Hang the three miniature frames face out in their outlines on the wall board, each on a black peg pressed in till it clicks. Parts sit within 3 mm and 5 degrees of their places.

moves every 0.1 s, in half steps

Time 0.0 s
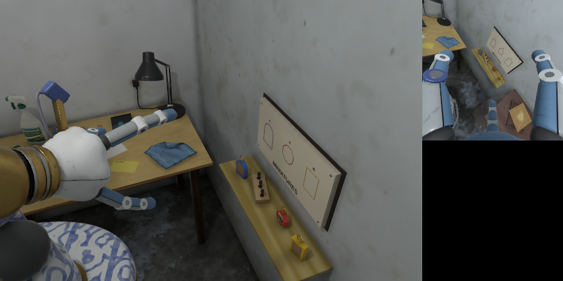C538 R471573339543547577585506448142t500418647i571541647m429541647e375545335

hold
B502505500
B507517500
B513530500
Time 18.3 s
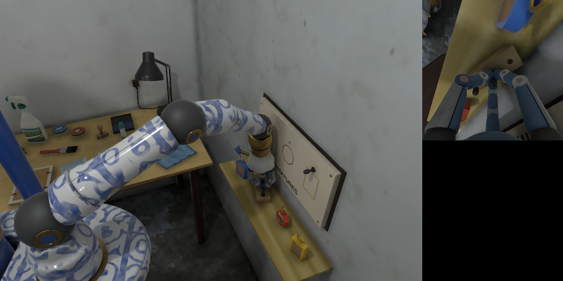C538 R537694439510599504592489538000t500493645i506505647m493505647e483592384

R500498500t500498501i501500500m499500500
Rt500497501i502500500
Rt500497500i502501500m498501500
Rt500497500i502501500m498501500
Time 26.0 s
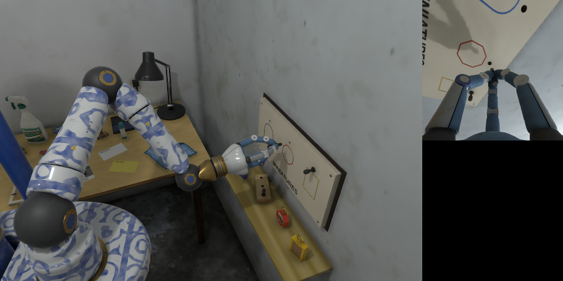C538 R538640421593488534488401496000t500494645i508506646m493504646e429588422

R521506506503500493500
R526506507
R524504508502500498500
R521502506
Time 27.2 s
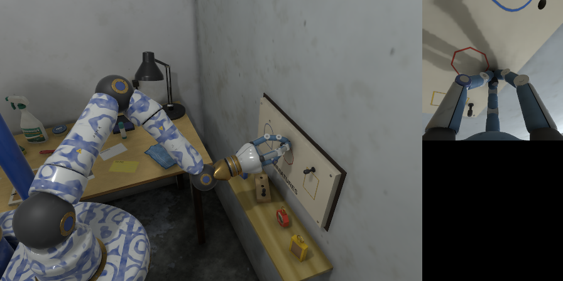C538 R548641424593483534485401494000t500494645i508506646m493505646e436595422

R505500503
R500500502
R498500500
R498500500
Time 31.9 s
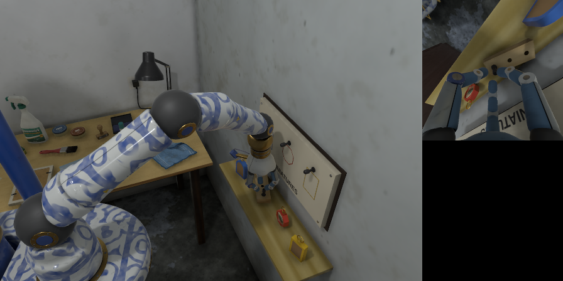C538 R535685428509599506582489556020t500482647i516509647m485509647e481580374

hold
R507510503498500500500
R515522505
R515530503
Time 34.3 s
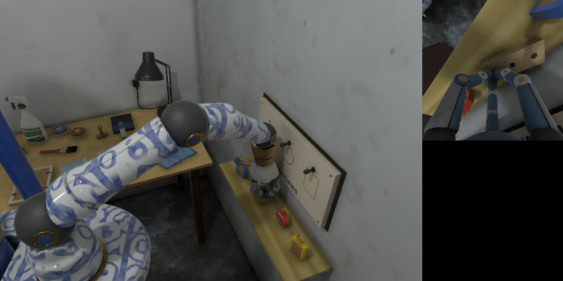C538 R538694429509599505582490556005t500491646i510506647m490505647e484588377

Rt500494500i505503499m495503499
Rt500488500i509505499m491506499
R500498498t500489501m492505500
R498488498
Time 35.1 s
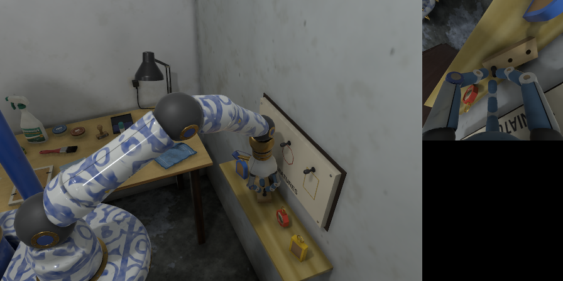C538 R536687428509599505584489552017t500482645i514508645m486508645e482583375

R496484499500516500500t500513494i483491490m517490490
R498492500500514500500t500501500i499499500m502499500
R500496500500510500500t500507497i491495495m509495495
R500498500500506500500t500492504i509506505m491506505
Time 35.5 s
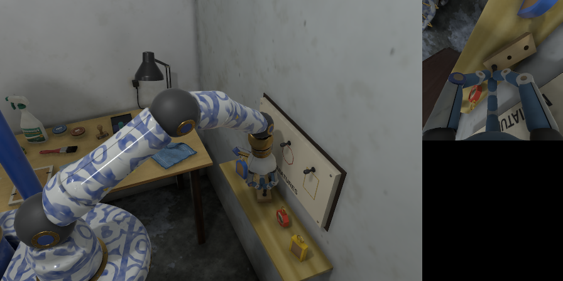C538 R535685428510599504589489544001t500489643i507504641m494503642e480581376

hold
Ri508505505
hold
R502500500
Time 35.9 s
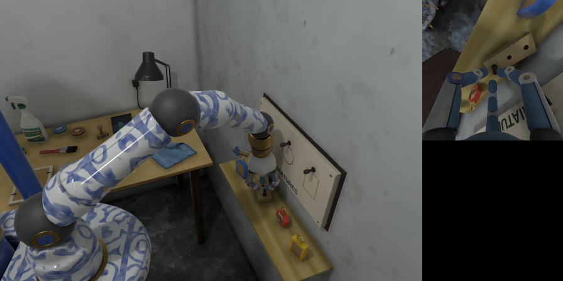C538 R535685428510599504589489544019t500482646i515509647m485509646e480581376

R508510501
R514520501
R513528504
R509530502
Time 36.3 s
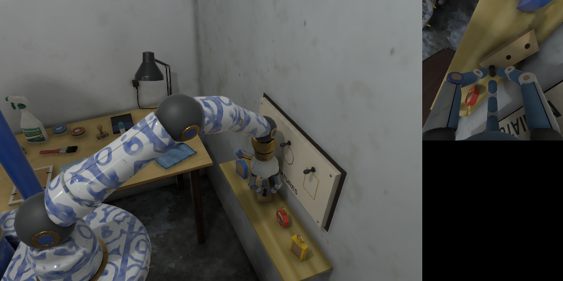C538 R538690429509599504589490544020t500482646i516509647m485509646e482584377

R504528501
R502524500t500502501i497498500m501499501
R498514500t500504501i495497500m503498501
R498504500t500505500m504498500
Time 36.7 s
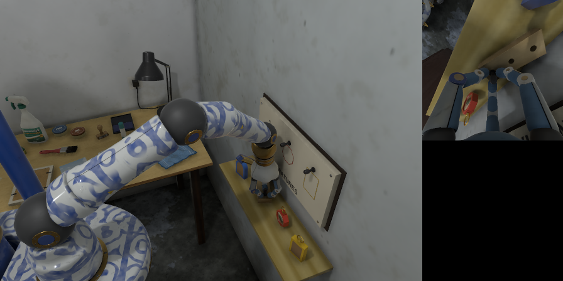C538 R538694429509599504589490544014t500484647i513507647m486508647e483588378

R500502500t500506500i495497500m505497500
Rt500506500i495497500m505497500
Rt500505500i497498500m505497500
Rt500506499i500500499m505497499
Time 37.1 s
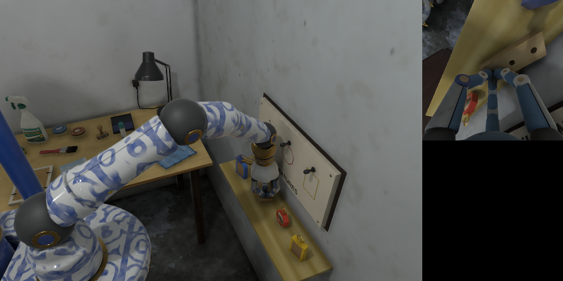C538 R538694429510599504589489544004t500491647i510506648m491505647e484588378

Rt500502500i497498499m502499499
Rt500513493i481489488m517490489
Rt500524483i467481473m530482474
Rt500527479i465480467m534481468
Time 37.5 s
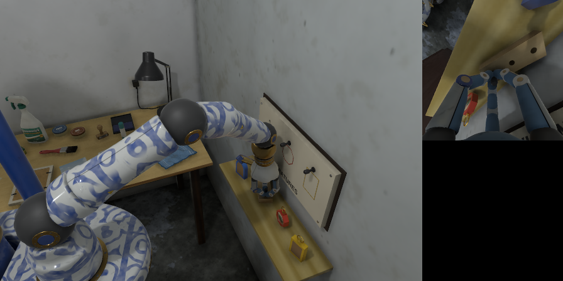C538 R538695429510599504589489544000t500494645i508505647m492504647e484588378

Rt500521485i470483474m529484475
R500498500t500520486i470482474
R500486500
R498472498t500520487m530484474
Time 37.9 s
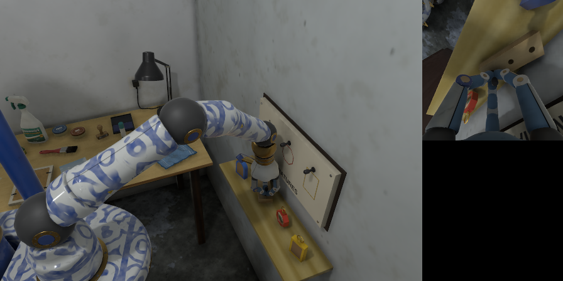C538 R538692429510599504589489544000t500494645i508505647m492504647e483587378

R487464496504500497500
R479462496505500495500
R482462501509498484500
R490464510516498475500
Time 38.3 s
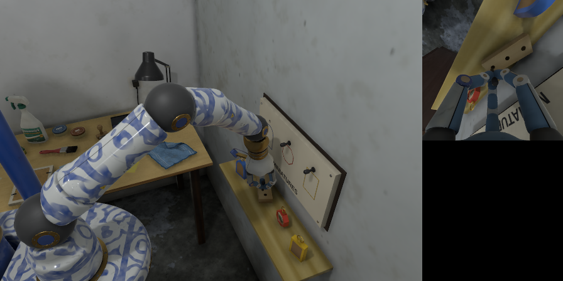C538 R535684429519598511587479544000t500494645i508505647m492504647e478577376

R490464514519498472500
R490462514521500470500
R492462514520500468500
R490462514520498468500t500521486i468482472m532483472
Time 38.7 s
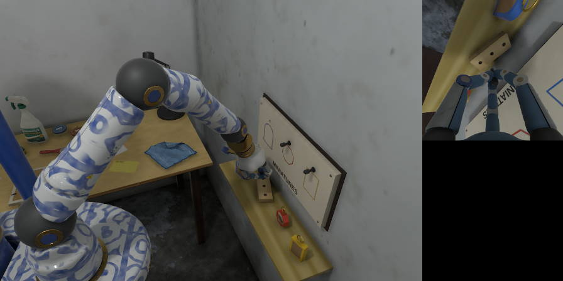C538 R534676433540588525579453539000t500494645i508505647m492504647e467565377

R491464516518498466500
R491464516518500466500t500523484i465480467m535482467
R491460518518502466500t500526481i462478462m537480462
R495458517518502464500t500527479i461477459m539480459
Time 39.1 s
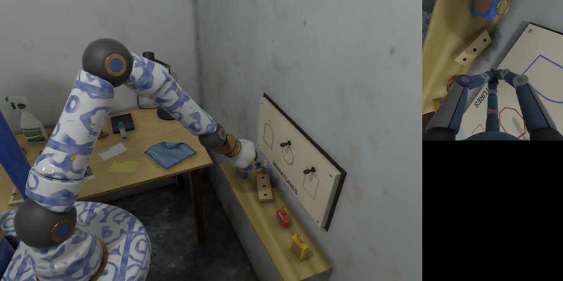C538 R532668437560571537565430530000t500495645i508505647m492504647e448561393

R495458519517504462500
R495458519515506463500
R493460518513506463500
R493464518513506463500
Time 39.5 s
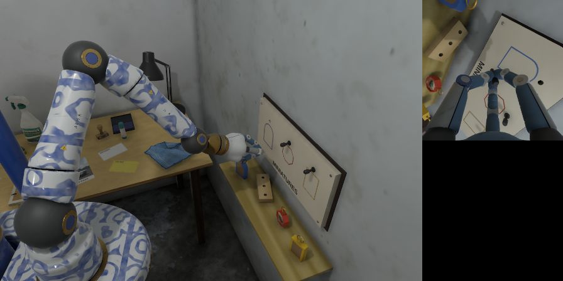C538 R531658440577548542545412519000t500495645i508505647m493505647e430567407

R493466518513506463500
R493466520513508461500
R493466520513508461500
R491466518513508463500
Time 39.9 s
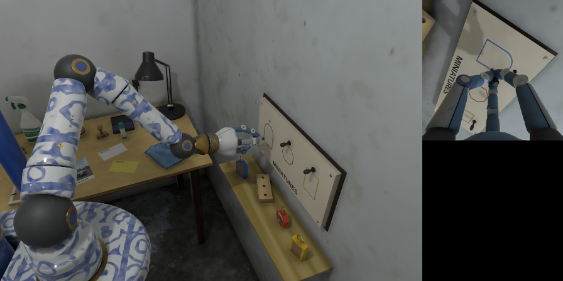C538 R529649444588521542520402508000t500495645i508505647m493505647e417579418

R493468518513510463500e445582543
R493472518512510465500t500526481i460479459
R493476518511508470500
R496482513508508476500
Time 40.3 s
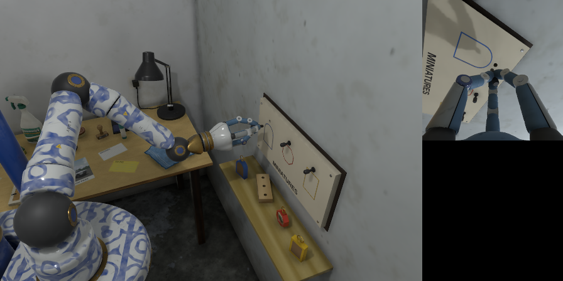C538 R528641448593496537496400498000t500495645i508505647m493505647e407593425

R498490509505506483500
R499492504504504487500t500524483i462480462m537480462
Rt500519488i467483471m532483471
Rt500517489i468484473m531484473
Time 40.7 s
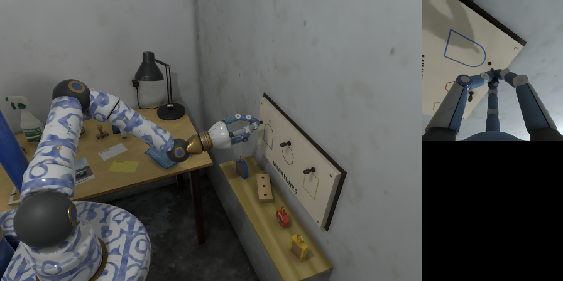C538 R528640449593488534489401496000t500495645i508505647m492505647e404599427

hold
hold
R511504502503500495500
R520506507504500491500
R524508508502498489500
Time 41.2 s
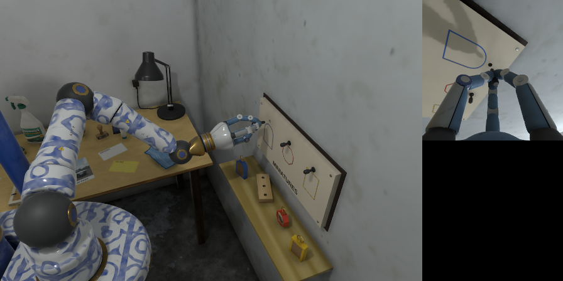C538 R530640449593484534485401494000t500495645i508505647m492505647e407602428

R523506506502498491500
R521504506
R520502509
R520500507t500517490i467485472m531484472
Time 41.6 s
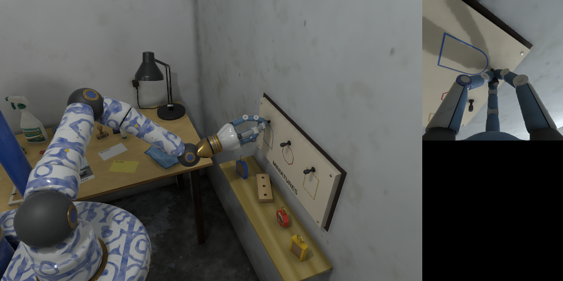C538 R535641451592480534482402493000t500495645i508505647m492505647e411607429

R520500507
R522500508
R522500508t500519487i464482467m535482467e513510502
R516500507t500525481i465478465m535479465
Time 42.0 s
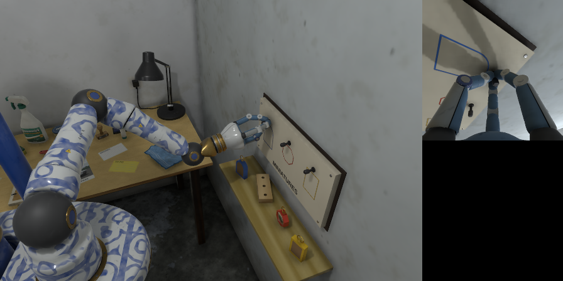C538 R537641452592480534481402493000t500495645i508506647m492506647e413608429

Rt500528478i462477460m537477461
R511500504
R505500503
R500500500
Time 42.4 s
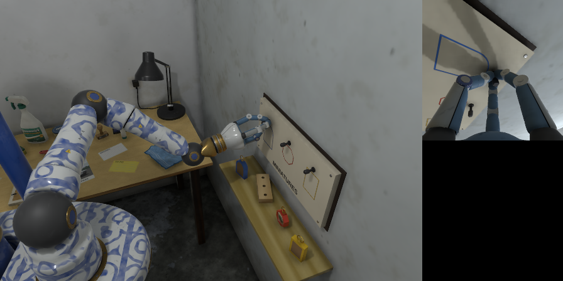C538 R537641452592480534481402493000t500495645i508506647m492505647e413608429

R498500498
R498500498
hold
hold
R500500500t500515490i478486483m522487483
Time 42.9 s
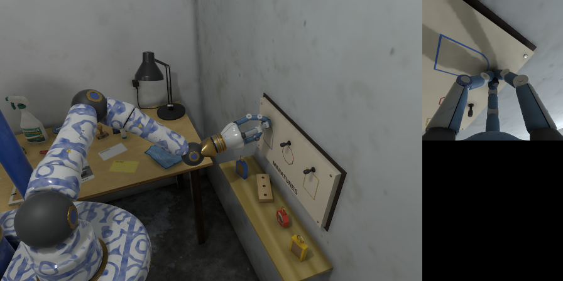C538 R537641452592480534482402493000t500495645i508506647m492505647e413608429

R502500502t500499500i499500500m501500500
Ri501500500m499500500
Rt500498500i502501500m499501500
Rt500498500m499501500
R500500500t500497500i502501500m498501500
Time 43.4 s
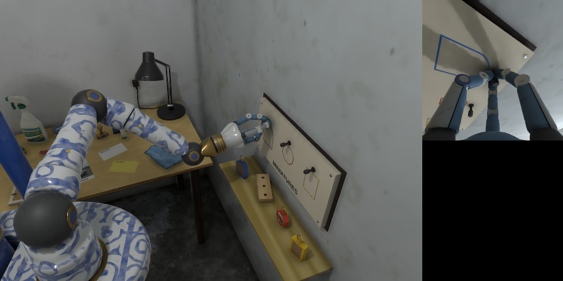C538 R537641452592480534482402493004t500493645i510507647m490506647e413608429

R489500494t500489501i508504499m493504499
R473500489t500496501i502501500m497502499
R458500481498500502500t500492501i505503499m494503499
R452504472498502509500t500490501i508504500m492504500
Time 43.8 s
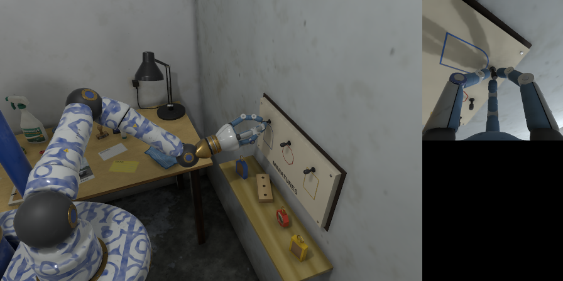C538 R532641449592482535483402494016t500486646i514509647m485509646e409606429

R471514465495502519500t500484501i512507500m488506500
R492524459491502528500t500482500i515508500m486508500
R504530455490502534500t500482500i516509500m484509500
R504530455489502537500t500483500i515508500m485509500e526430475
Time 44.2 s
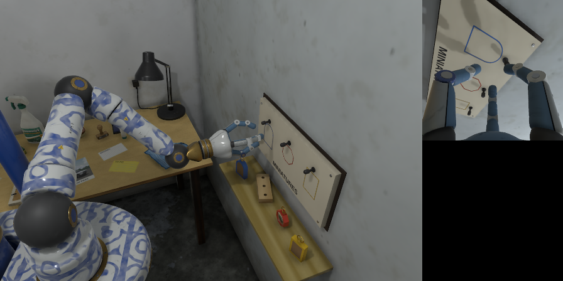C538 R528647441594501534502400500053t500465646i529517647m471517646e408594425

R506530454489502537500t500489500e531430472
R506532454489502537500
R508532454489502537500
R508532456487500539500
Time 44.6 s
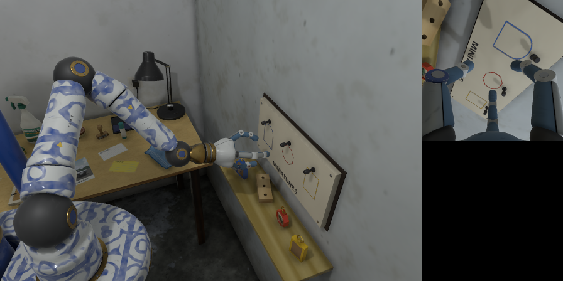C538 R529655431590529532528404508075t500454647i539522647m461523646e416579418

R510534457487500539500
R512534457489502537500
R512534457489502537500
R513534459487502539500
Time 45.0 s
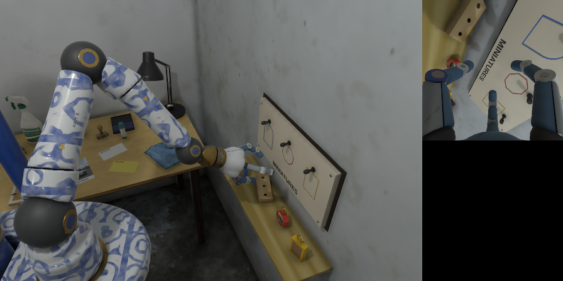C538 R532663422579556527553417516075t500454647i539523647m460523646e430566407

R515534459487502539500
R515534459489502539500
R515536459489502539500
R517536460489502537500
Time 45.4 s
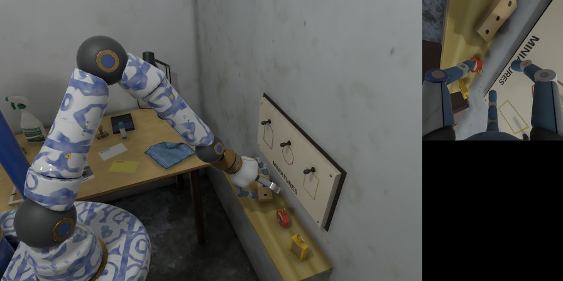C538 R534672412560578519575437522075t500454647i539523647m460523646e448559390

R517536462489502537500
R517534462488502535500
R516528466491500530500
R511524473495500525500
